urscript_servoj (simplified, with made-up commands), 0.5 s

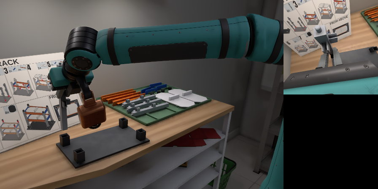R joints -17 -7 104 -39 55 -118, 702 78 193, 62 -35 -71, -50 -87 0, 16. Camera 220 653 446, 34 -88 -33, -93 -38 4
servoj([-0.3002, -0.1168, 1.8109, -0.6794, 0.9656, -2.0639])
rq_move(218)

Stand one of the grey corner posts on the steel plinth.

servoj([-0.2981, -0.1139, 1.8400, -0.6946, 0.9393, -2.0401])
rq_move(255)
